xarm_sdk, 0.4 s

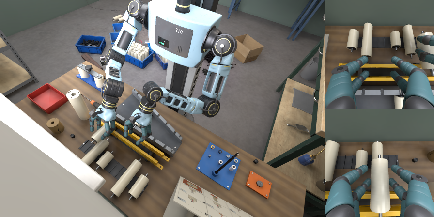R 599 -48 876, 58 0 -82, 0 -100 0, 49, tips 19 -33 131, 19 32 131, -19 28 135, -19 -27 135. L 535 99 895, 58 0 -82, 0 -100 0, 49, tips 19 32 131, 19 -33 131, -19 -33 131, -19 33 131. Base. Camera 767 350 1555, -53 -29 -80, -56 83 7
right.set_servo_cartesian([599.0, -47.8, 875.8, 179.7, -35.2, 0.0])
right.set_gripper_position(370)
right.move_thumb(18.6, -32.7, 131.3)
right.move_index(18.6, 32.1, 131.3)
right.move_middle(-18.6, 28.1, 134.7)
right.move_ring(-18.6, -27.4, 134.8)
left.set_servo_cartesian([534.9, 99.0, 894.9, 179.9, -35.2, 0.0])
left.set_gripper_position(371)
left.move_thumb(18.6, 32.2, 131.3)
left.move_index(18.6, -32.7, 131.2)
left.move_middle(-18.6, -32.8, 131.2)
left.move_ring(-18.6, 33.0, 131.4)
base.move(0.0, 0.0, 0.0)

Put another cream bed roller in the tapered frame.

right.set_servo_cartesian([499.7, 23.2, 877.8, 179.7, -34.8, 0.0])
right.set_gripper_position(375)
right.move_thumb(18.6, -32.8, 131.3)
right.move_index(18.6, 32.2, 131.3)
right.move_middle(-18.6, 17.4, 133.0)
right.move_ring(-18.6, -17.1, 133.4)
left.set_servo_cartesian([617.5, 144.1, 884.1, 179.8, -35.2, 0.0])
left.set_gripper_position(372)
left.move_thumb(18.6, 32.9, 130.5)
left.move_index(18.6, -33.0, 131.2)
left.move_middle(-18.6, -32.9, 131.2)
left.move_ring(-18.6, 33.8, 132.2)
base.move(-0.1, 0.2, 0.0)
